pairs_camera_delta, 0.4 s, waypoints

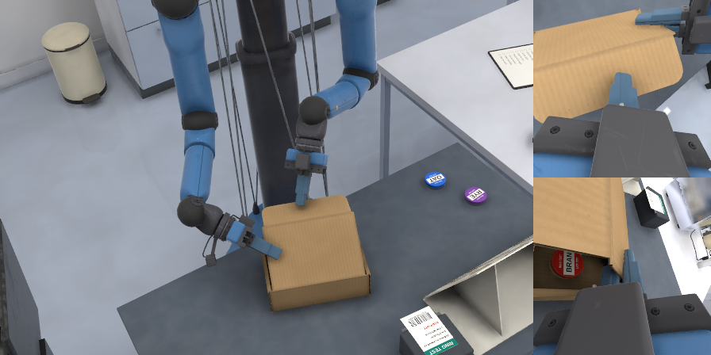R 21 182 1651, 89 45 0, 6 -13 -99, 8. L 84 57 1690, -14 99 4, -94 -15 30, 0. Base. Camera 1412, -11 -71 -69

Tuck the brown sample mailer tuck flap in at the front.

R: position x=+0 y=+0 z=-1 rotation rx=+0.3 ry=+0.3 rz=-0.3 grip=-8 | L: position x=+9 y=+51 z=+16 rotation rx=-5.5 ry=-0.7 rz=+2.2 grip=+1 | base forward=+0 left=+0 turn_left=+0.0
